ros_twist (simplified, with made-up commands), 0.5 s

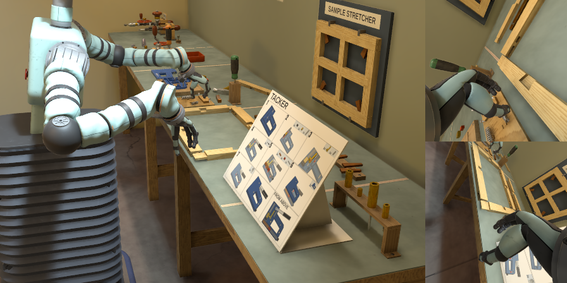R 363 -351 108, 5 -8 -99, 74 67 -2, 56, tips 13 4 104, 18 73 105, 3 73 105. L 576 283 62, 0 26 -97, -100 0 0, 33, tips 13 -15 105, 18 -60 105, 4 -61 105. Base. Camera 49 -1716 693, 26 89 -37, 96 -28 0

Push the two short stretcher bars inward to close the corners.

right_twist: {linear: {x: 0.205, y: 0.100, z: -0.046}, angular: {x: -0.13, y: -0.08, z: -0.69}}
right_gripper: {position: 0.027}
right_thumb: {thumb_x: 0.000, thumb_y: 0.028, thumb_z: 0.000}
right_index: {index_x: 0.000, index_y: -0.020, index_z: -0.001}
right_middle: {middle_x: 0.000, middle_y: -0.019, middle_z: 0.000}
left_twist: {linear: {x: 0.000, y: 0.000, z: 0.000}, angular: {x: 0.00, y: 0.00, z: 0.00}}
left_gripper: {position: 0.016}
left_thumb: {thumb_x: -0.001, thumb_y: -0.014, thumb_z: 0.000}
left_index: {index_x: -0.001, index_y: 0.015, index_z: 0.000}
left_middle: {middle_x: 0.000, middle_y: 0.015, middle_z: 0.000}
cmd_vel: {linear: {x: 0.000, y: 0.000}, angular: {z: 0.000}}
